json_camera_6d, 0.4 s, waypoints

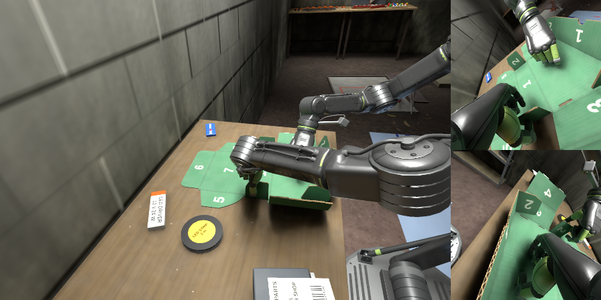R 256 78 846, 6 82 57, -48 52 -71, 27, tips 16 18 106, 16 75 107, 6 44 74, -10 40 66, -21 39 59. L 86 110 750, 2 82 57, -16 56 -81, 17, tips 17 -24 107, 17 -67 108, 7 -43 74, -10 -40 66, -22 -39 60. Base. Camera 1356, -6 -82 -56
{"right": {"position": [0.256, 0.078, 0.846], "rotation": [0.877, 0.230, -0.422, -0.477, 0.522, -0.707], "gripper": 0.027, "thumb": [0.016, 0.018, 0.106], "index": [0.016, 0.075, 0.107], "middle": [0.006, 0.044, 0.074], "ring": [-0.010, 0.040, 0.066], "little": [-0.021, 0.039, 0.059]}, "left": {"position": [0.086, 0.110, 0.750], "rotation": [0.987, 0.070, -0.145, -0.159, 0.561, -0.812], "gripper": 0.017, "thumb": [0.017, -0.024, 0.107], "index": [0.017, -0.067, 0.108], "middle": [0.007, -0.043, 0.074], "ring": [-0.010, -0.040, 0.066], "little": [-0.022, -0.039, 0.060]}, "base": [0.000, 0.000, 0.000]}

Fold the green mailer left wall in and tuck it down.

{"right": {"position": [0.260, 0.089, 0.857], "rotation": [0.876, 0.224, -0.427, -0.476, 0.541, -0.693], "gripper": 0.035, "thumb": [0.017, 0.015, 0.106], "index": [0.013, 0.086, 0.113], "middle": [0.006, 0.044, 0.075], "ring": [-0.010, 0.040, 0.066], "little": [-0.021, 0.039, 0.058]}, "left": {"position": [0.084, 0.113, 0.748], "rotation": [0.987, 0.069, -0.146, -0.159, 0.561, -0.812], "gripper": 0.017, "thumb": [0.016, -0.019, 0.107], "index": [0.019, -0.059, 0.108], "middle": [0.007, -0.044, 0.073], "ring": [-0.010, -0.040, 0.066], "little": [-0.022, -0.039, 0.060]}, "base": [0.000, 0.000, 0.000]}
